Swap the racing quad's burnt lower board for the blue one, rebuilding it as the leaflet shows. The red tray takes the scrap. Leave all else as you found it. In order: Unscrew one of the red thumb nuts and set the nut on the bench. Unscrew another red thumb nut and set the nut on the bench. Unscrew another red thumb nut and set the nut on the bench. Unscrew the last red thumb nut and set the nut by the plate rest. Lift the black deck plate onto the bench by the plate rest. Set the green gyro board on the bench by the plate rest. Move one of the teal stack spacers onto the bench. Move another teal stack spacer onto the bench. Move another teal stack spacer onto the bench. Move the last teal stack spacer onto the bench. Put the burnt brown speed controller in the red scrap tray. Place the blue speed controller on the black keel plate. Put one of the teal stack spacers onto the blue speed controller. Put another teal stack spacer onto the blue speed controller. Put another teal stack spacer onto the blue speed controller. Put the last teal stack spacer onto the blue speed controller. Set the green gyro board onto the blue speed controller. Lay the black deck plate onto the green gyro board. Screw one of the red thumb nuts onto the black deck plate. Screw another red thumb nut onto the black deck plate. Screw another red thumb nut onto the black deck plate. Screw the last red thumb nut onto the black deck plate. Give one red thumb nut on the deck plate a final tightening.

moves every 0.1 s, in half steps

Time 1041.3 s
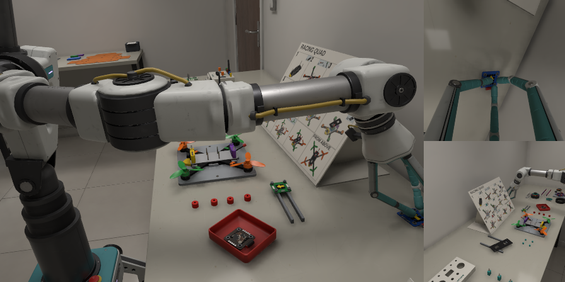C525 R594605372547588494587453489010t500489699i510506700m490506700e473538357

R438498505502500500500t500496501
R431498505
R427498505
R427498505
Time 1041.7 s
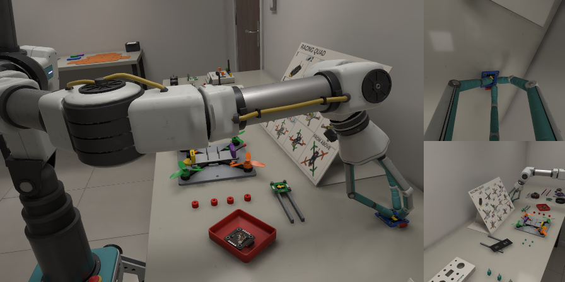C525 R583605373547588494587452488011t500488700i510506700m490506700e466537345

R427498507
R429498507
R429498507
R429498505
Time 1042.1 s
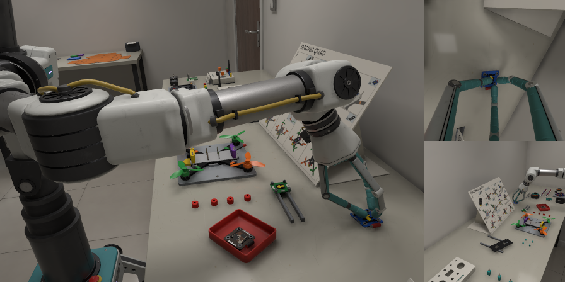C525 R571604374547588494587452488011t500488700i510506700m490506700e458537336

R429498505
R433498506
R439498505
R454498504
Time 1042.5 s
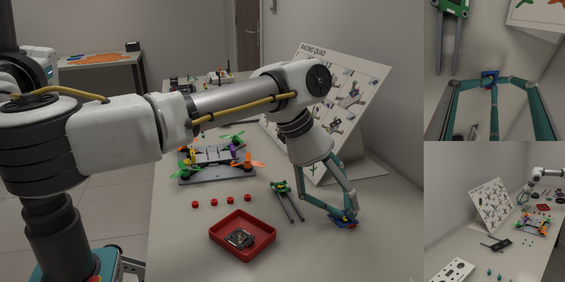C525 R560604374547588494587453488011t500488700i510506700m490506700e452536330

R473498502
R487498503
hold
hold
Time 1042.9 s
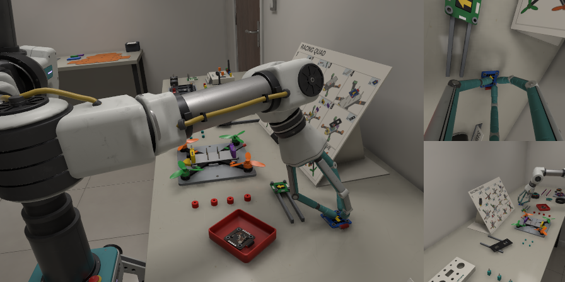C525 R558604374547588494587453488011t500488700i510506700m490506700e450536328

hold
hold
R499482504500516502500t500495501i502501500m498501500
R501468504501534504500t500488501i507504500m493504500
R502462509502564509500t500483500i512506500m488507500
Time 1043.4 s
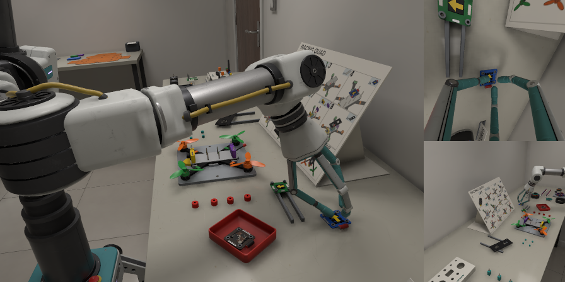C525 R558602374544589490586455478024t500479701i515509700m486508700e452535329

R504468509505590513500t500486499i514508500m485508500
R506478510509608516500t500488499i514508500m485508500
R507482508511616515500
R505482505514618511500
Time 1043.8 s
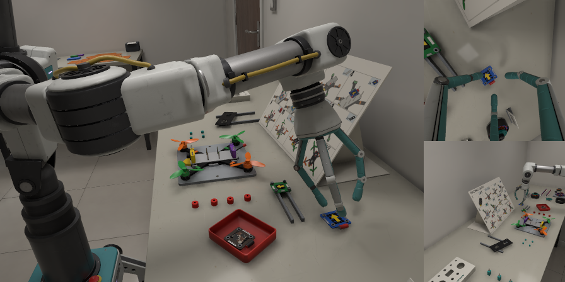C525 R558599374523593473560465428058t500464700i530517700m469517700e464532343

R503482503514618509500m499501500
R504482501515618505500
R502484500518618504500
R498488498518618500500
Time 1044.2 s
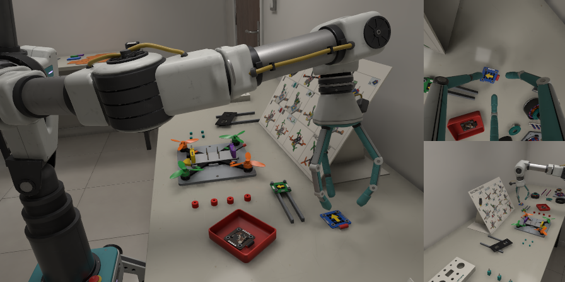C525 R557596374500597475500475403059t500464700i531518700m469518700e473531358

R495494497517618496500
R493502496516618493500
R493506496514618491500
R495508497515618487500
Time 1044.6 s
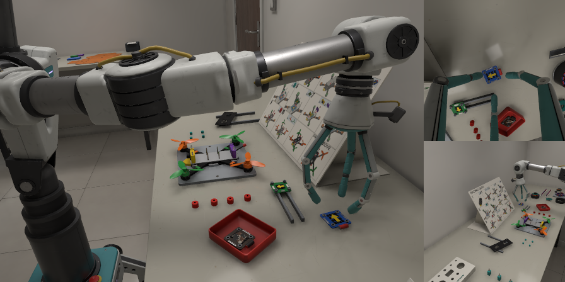C525 R556597374490599488436485425059t500464700i531518700m469518700e475532363

R495510497512614484500
R493516496509596486500
R492522498506572489500
R496518501503544495500
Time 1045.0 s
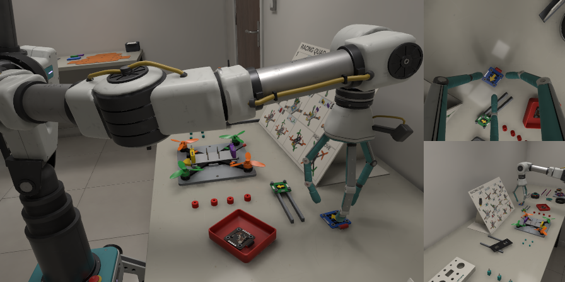C525 R556601374494600498406494468059t500464700i531518700m469518700e473536357

hold
hold
hold
hold
R496508499500500498500
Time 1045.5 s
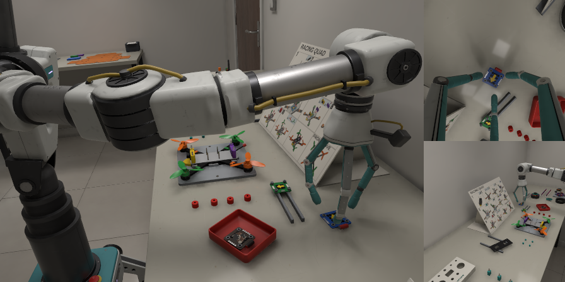C525 R556602374494600499404494473059t500464700i531518700m469518700e472537356

R496518499
R496524499
R498522502500500498500
R497514503
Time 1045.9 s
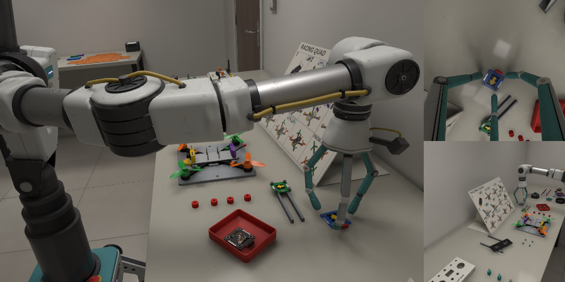C525 R556605374495600499404495473059t500464700i531518700m469518700e472539355

hold
hold
hold
Rt500503500i497498500m503499500
Rt500505500i495497500m505497500
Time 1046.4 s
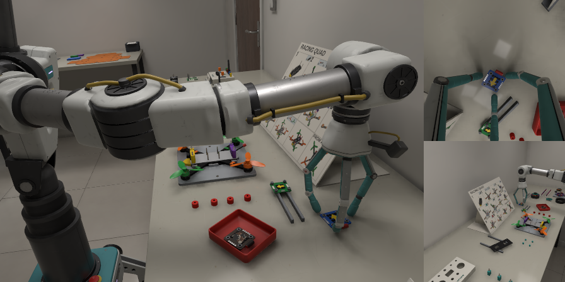C525 R556606374496600499404496473056t500465700i529517700m470517700e471539354

Rt500505500i495497500
Rt500505500i495497500m505497500
Rt500505500i495497500m505497500
Rt500505500i495497500m505497500
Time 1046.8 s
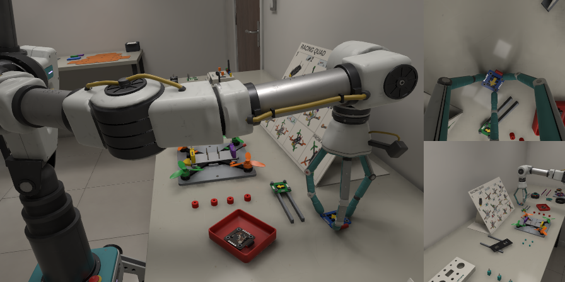C525 R556606374496600499404496473044t500471700i524513700m475514700e471539354

Rt500501499i497499499m502499499
Rt500506498i492496497m508496497
Rt500507498i490495497m510495497
Rt500508499i488494497m512494497
Rt500505499i487494496m513494497
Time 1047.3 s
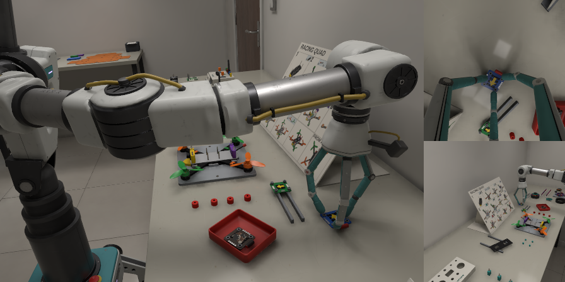C525 R556606374496600499404496473039t500476698i523512699m476512699e471539354

Rt500506498i485493496m514493496
Rt500507498i484493495m516493496
Rt500508498i483492495m517492495
hold
R496494501
R496486501
R498474502500498500500
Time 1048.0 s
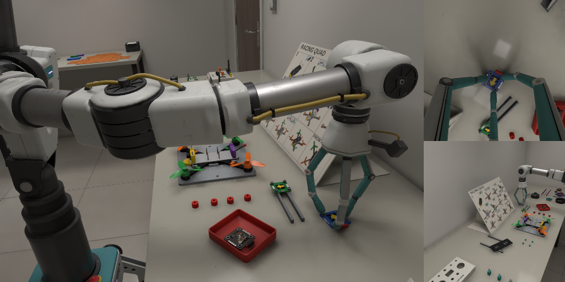C525 R556606374495600499404495473038t500477698i523511699m476512699e471539354

R498456502500496500500
R492444508500488500500
R482432517498478500500
R466436535498466500500e490470488
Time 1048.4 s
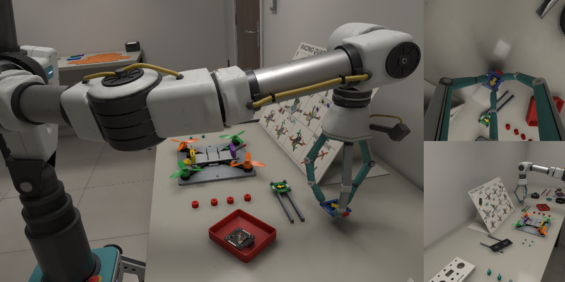C525 R555598375496600499406495467038t500477698i523511699m476512699e471535354

R444450557498458500500
R430470575500454500500
R422482585500452502500
R420488587500452502500
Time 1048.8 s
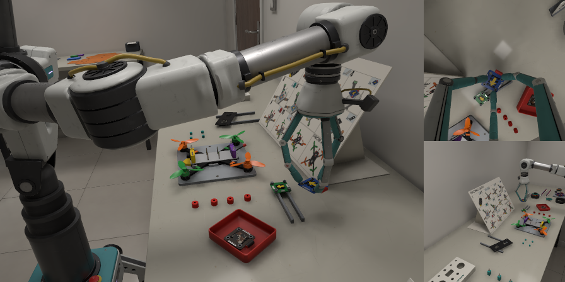C525 R545592385497600497417496444038t500477698i523511699m476512699e468533349

R419490589500452502500
R419492589502452502500
R419492589502452502500
R419492589502452502500
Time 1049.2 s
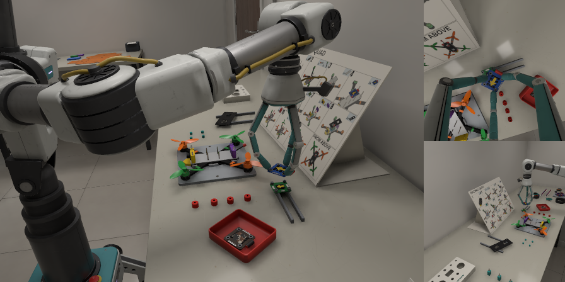C525 R532590400498600496436495423038t500477698i523511699m476512699e467533347

R420490587500452500500
R420490587500452500500
R420490587500452500500
R419492589500452502500
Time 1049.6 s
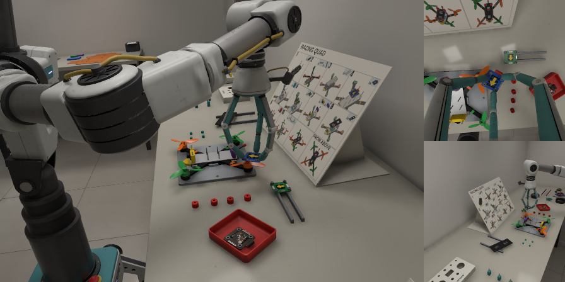C525 R519589415499600495461495408038t500477698i523511699m476512699e468533348

R420492587500452502500
R420492587500452502500e514480528
R420492585500452502500e514470530
R425498580500456502500e516476532
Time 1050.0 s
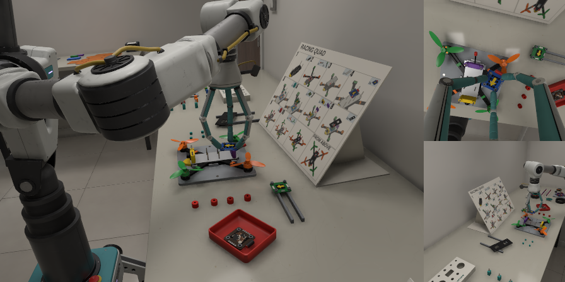C525 R505588430501600494488494401038t500477698i523511699m476512699e470530354

R433510573502458502500e516496530
R449524556502468500500
R468534536502478500500
R482532517500488500500
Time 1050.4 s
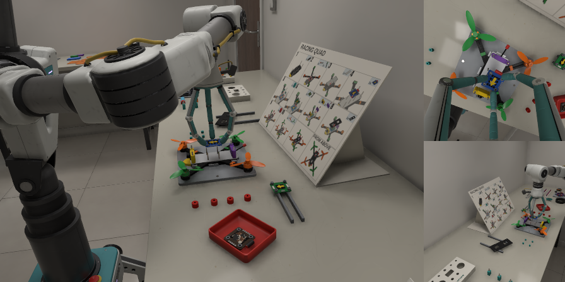C525 R496591440501600495509495401038t500477698i523511699m476512699e473530359

R492520507
hold
R498500502
hold
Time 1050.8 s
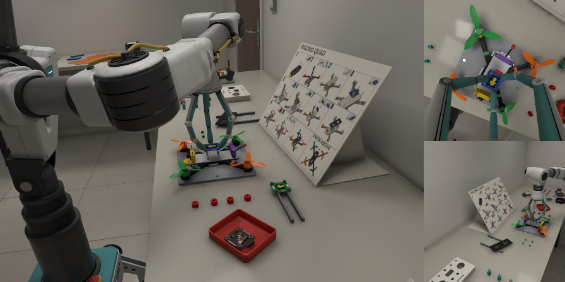C525 R495594441501600495512495401038t500477698i523511699m476512699e473532359

hold
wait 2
R500498502
hold
hold
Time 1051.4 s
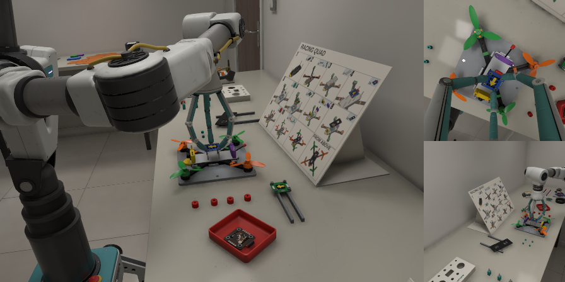C525 R496594440501600495512495401038t500477698i523511699m476512699e473532359

hold
R498498502
R500500502
R499504504
R499506504
R499508504
R500510502
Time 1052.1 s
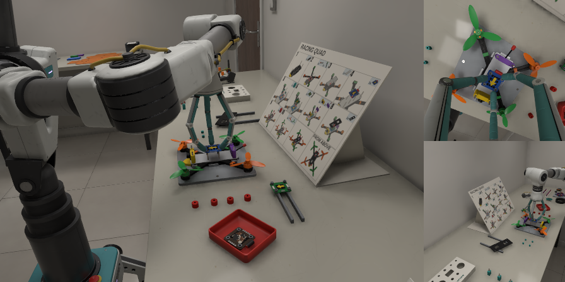C525 R496596441501600495512495401038t500477698i523511699m476512699e474532359

R498510502
R498512502
R498510502
R498510502
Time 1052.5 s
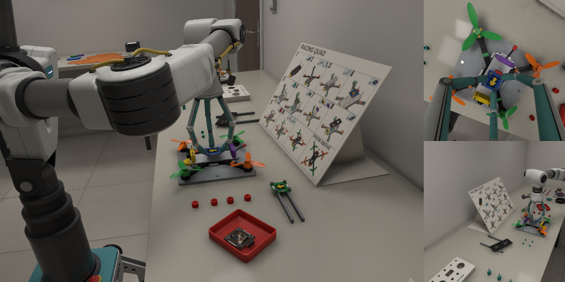C525 R496598441501600495512495401038t500477698i523511699m476511699e474533359

R498510502
R498512502
R498512502
R498510502
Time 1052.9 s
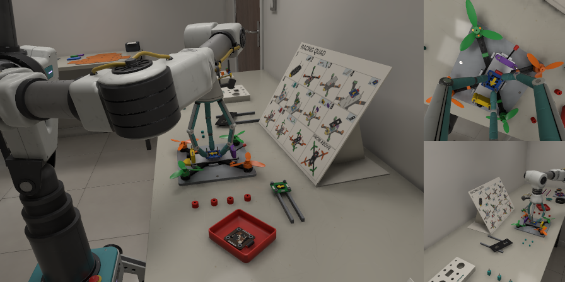C525 R496600441501600495512495401038t500477698i523511699m476511699e474535359

R498510502
hold
R498498502
hold
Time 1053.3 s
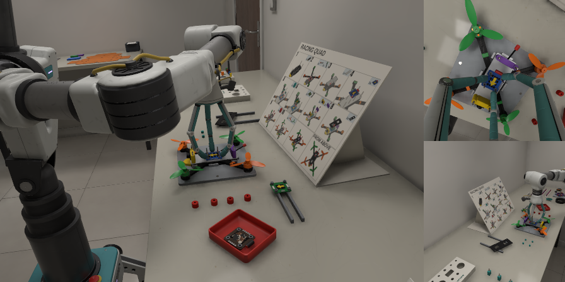C525 R496601441501600495512495401038t500477698i523511699m476512699e474535359

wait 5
R498498502500500500500
Rt500506499i485494496m514494496
R500498502t500498500i494499498m506499498
Rt500491501i504504500m497504500
Rt500489501i507506500m494506500
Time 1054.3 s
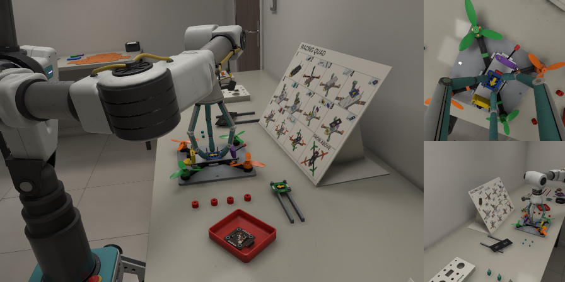C525 R496601441501600495512495401040t500474698i523512699m476512699e474535359

R498498502t500489502i508507501m493506501
Rt500496501i504503501m496503501
Ri501501500
Rt500501500
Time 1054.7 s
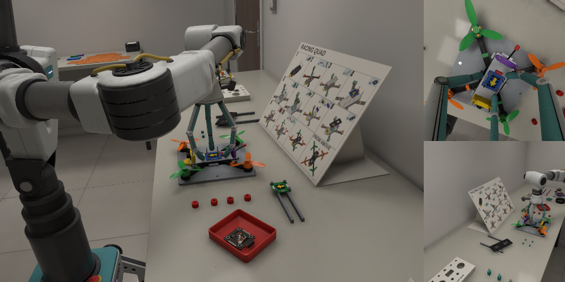C525 R496601441501600495512495401058t500465700i530518700m469518700e474535359

R498488502
R498474502
R498460502500500502500
R500456502
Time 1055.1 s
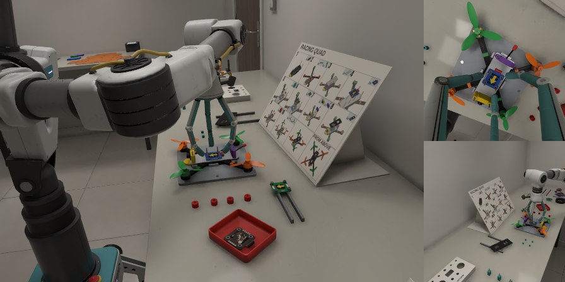C525 R496597441501600495512495401057t500465700i530518700m470518700e474534359

R500464502
R498478502
hold
hold
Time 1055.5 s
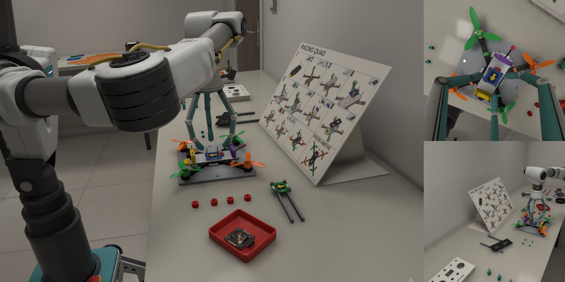C525 R496594441500600495512495401057t500465700i530518700m470518700e474532360

hold
R497478516t500504500i497498500m503498500
R493460533t500510500i492495500m508495500
R485462566t500513500i489494500m511493500
R479480596t500513500i489494500m511494500
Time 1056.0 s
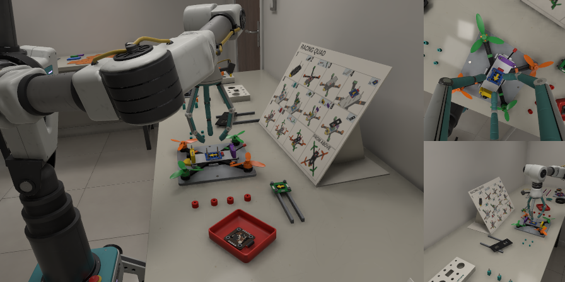C525 R495589445500600495511495401039t500475700i523513700m477513700e475530364

R477498616502500500500t500506500i490494500m510494500
R475506625t500506500i496497500m505497500
R475512625t500502499m502499499
R473516625502500498500t500507498i494497498m506496498
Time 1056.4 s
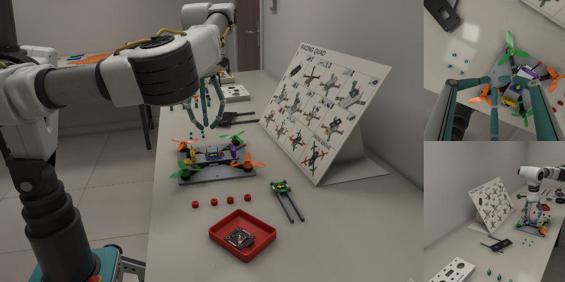C525 R491590465500600495511495401020t500484700i515508700m486508700e481529382

R474526617t500501500i498499500m501499500e515508601
R477538604502498498500t500504499i495497498m505497498e510514586
R484550572t500498501i502501501m498501501e506522559
R491554539
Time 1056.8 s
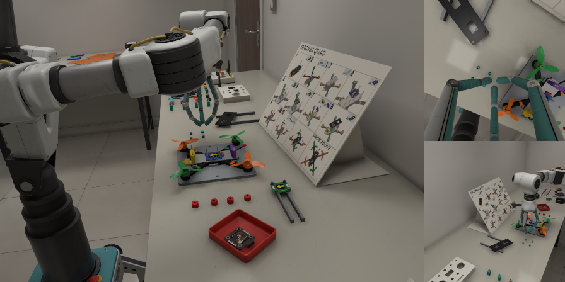C525 R488596483500600496512496401012t500487698i511506698m490506698e483531398

R495540513
hold
R498506502
hold
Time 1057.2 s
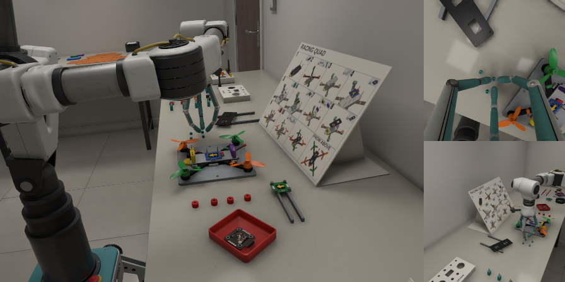C525 R488601485500600496512496401017t500485699i513507699m487507700e483534399

hold
R498510502
R495522503
R496530501
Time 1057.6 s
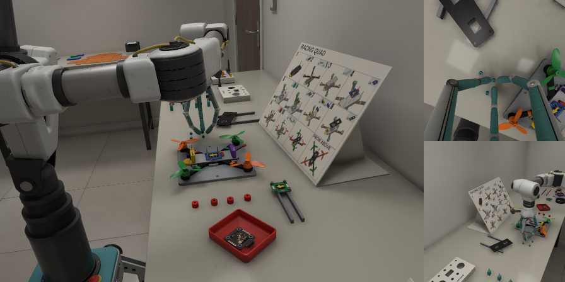C525 R488604485500600496512496401017t500485699i513507699m487507700e483535399

R496528501
R496518501
hold
hold
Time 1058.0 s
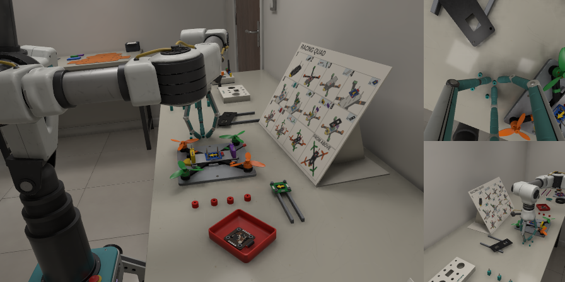C525 R487607485500600497512497401017t500486699i513507699m487507700e483537399

hold
hold
R500500502
R500502502
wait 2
Rt500504500i496498500m504498500
hold
Rt500504500i496498500m505498500
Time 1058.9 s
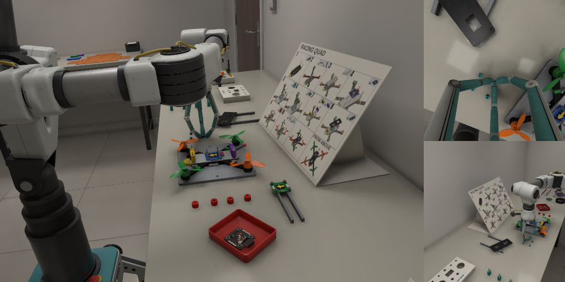C525 R487607485500600497512497401009t500489699i510506699m490505699e483537399

Rt500504500i496498500m504498500
Ri496498500m504498500
Rt500500501i495497500m504497500
Rt500502499i495497498m505497498
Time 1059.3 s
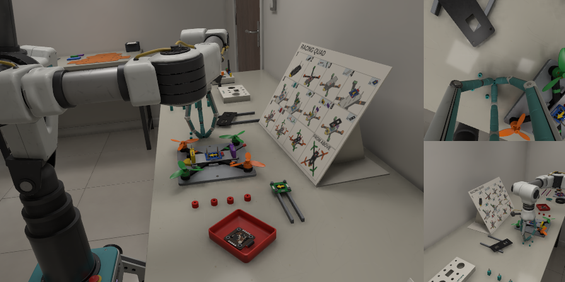C525 R487607485500600497512497401006t500491700i508504700m492504700e483537399

R498502502t500506497i492496496m508496496
hold
hold
hold
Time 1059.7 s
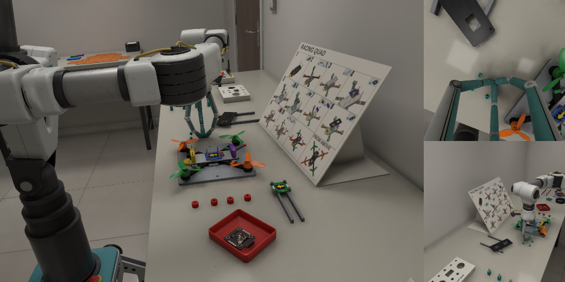C525 R487607485500600497512497401004t500492698i508504699m493504699e483537399

R498480502
R498458500
R498430491
R499418477
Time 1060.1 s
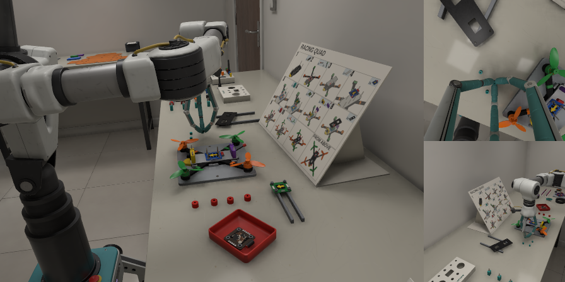C525 R487600484500600497512497401004t500492698i508504699m493504699e483534399

R503426447
R507446420
R510464396
R510476388
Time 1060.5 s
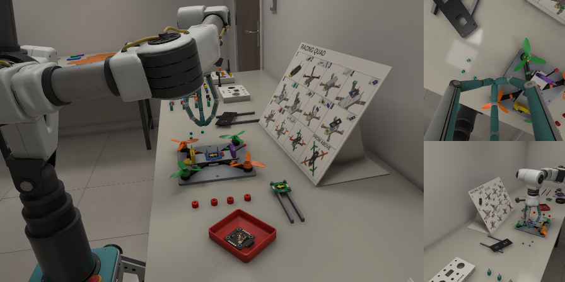C525 R489591471501600497512497401004t500492698i508504699m493504699e482529387

R509480383
R508484387
R509498393
R506514407
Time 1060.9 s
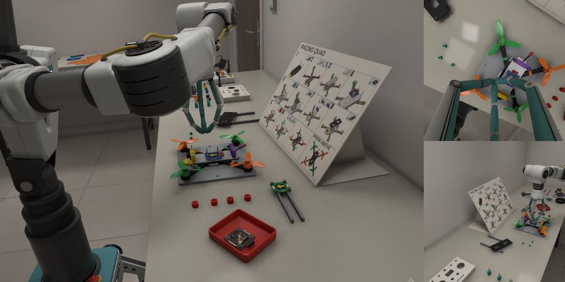C525 R491589451501600497512497401004t500492698i508504699m493504699e477530369

R504532435t500504499m506495498
R501540467
R500530490
hold
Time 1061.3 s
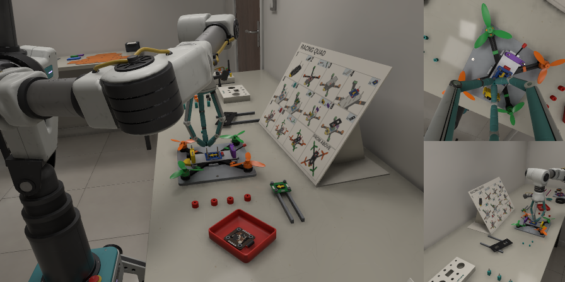C525 R492595445500600497512497401004t500491699i507504699m493504699e474534361

hold
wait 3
R497500503
R495502503i494496498m508496497
R496506501
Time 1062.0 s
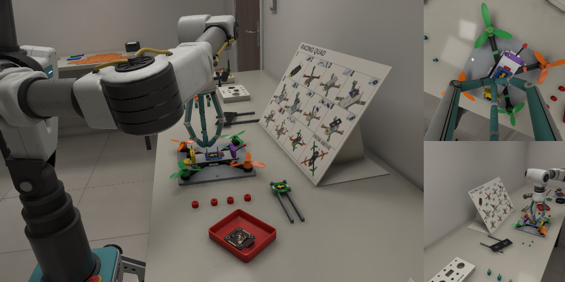C525 R491596445500600497512496401004t500491699i508504699m493504699e475534361

R498508502
R498510502e496502489
R498510502
R498510502
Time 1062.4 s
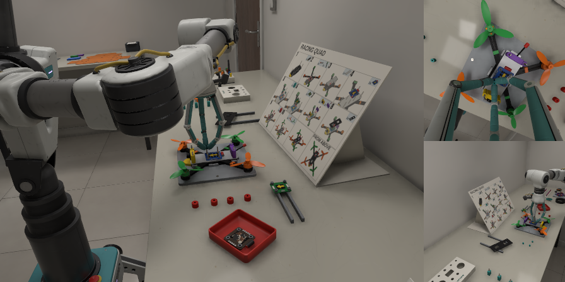C525 R491597445500600497512497401004t500491699i508504699m493504699e474534361

R498510502
R498512502
R498510502
R498510502
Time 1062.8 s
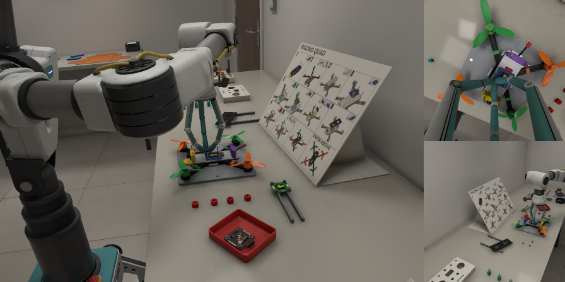C525 R491600445500600496512496401004t500491699i508504699m493504699e474535361

R500510502
R500508502
hold
R498498502
